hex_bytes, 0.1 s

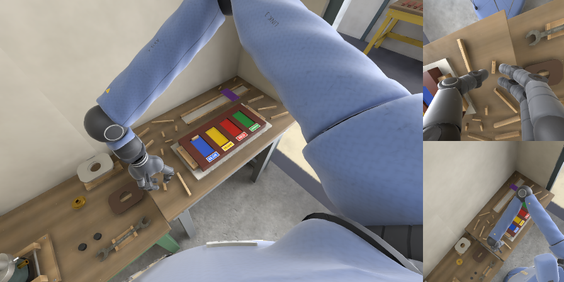R -205 672 300, 11 99 4, -95 12 -30, 19, tips 0 -21 176, 15 21 178, -15 20 178. Base. Head -13 53. Camera 743, 0 80 60, 100 0 0

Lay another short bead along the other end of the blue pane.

7F97F88557FC8007F3DFD800800800800800800800800800800800800800800
